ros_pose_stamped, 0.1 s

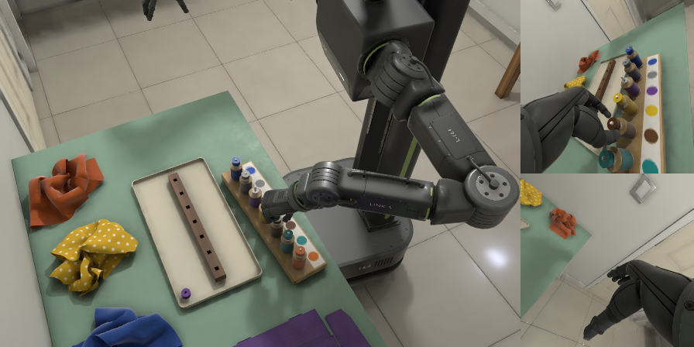R 494 -281 248, 0 0 -100, 100 0 0, 81, tips 13 -10 103, 18 89 104, 3 90 105, -11 90 102, -24 88 86. L 378 327 100, 0 0 -100, -84 55 0, 15, tips 13 -20 104, 13 -57 105, 6 -38 53, -9 -35 47, -18 -35 43. Base. Camera 594 910 1065, -18 -58 -79, -96 29 0
right_pose: {position: {x: 0.4939, y: -0.2809, z: 0.2476}, orientation: {x: -0.707, y: -0.707, z: 0.001, w: 0.001}}
right_gripper: {position: 0.0806}
right_thumb: {thumb_x: 0.0125, thumb_y: -0.0104, thumb_z: 0.1033}
right_index: {index_x: 0.0178, index_y: 0.0890, index_z: 0.1043}
right_middle: {middle_x: 0.0033, middle_y: 0.0896, middle_z: 0.1053}
right_ring: {ring_x: -0.0106, ring_y: 0.0899, ring_z: 0.1022}
right_little: {little_x: -0.0237, little_y: 0.0878, little_z: 0.0858}
left_pose: {position: {x: 0.3783, y: 0.3268, z: 0.1000}, orientation: {x: 0.475, y: -0.880, z: 0.000, w: 0.000}}
left_gripper: {position: 0.0147}
left_thumb: {thumb_x: 0.0129, thumb_y: -0.0201, thumb_z: 0.1043}
left_index: {index_x: 0.0128, index_y: -0.0573, index_z: 0.1053}
left_middle: {middle_x: 0.0058, middle_y: -0.0376, middle_z: 0.0532}
left_ring: {ring_x: -0.0088, ring_y: -0.0352, ring_z: 0.0472}
left_little: {little_x: -0.0184, little_y: -0.0347, little_z: 0.0429}
base: {forward: 0.0000, left: 0.0000, turn_left: 0.000}

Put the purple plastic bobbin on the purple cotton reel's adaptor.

right_pose: {position: {x: 0.4939, y: -0.2811, z: 0.2477}, orientation: {x: -0.707, y: -0.707, z: 0.000, w: 0.000}}
left_pose: {position: {x: 0.3964, y: 0.3324, z: 0.1137}, orientation: {x: 0.459, y: -0.888, z: 0.000, w: 0.001}}
left_gripper: {position: 0.0213}
left_thumb: {thumb_x: 0.0130, thumb_y: -0.0164, thumb_z: 0.1042}
left_index: {index_x: 0.0128, index_y: -0.0626, index_z: 0.1053}
left_middle: {middle_x: 0.0058, middle_y: -0.0361, middle_z: 0.0594}
left_ring: {ring_x: -0.0088, ring_y: -0.0347, ring_z: 0.0503}
left_little: {little_x: -0.0184, little_y: -0.0331, little_z: 0.0475}
base: {forward: 0.0000, left: 0.0001, turn_left: 0.000}
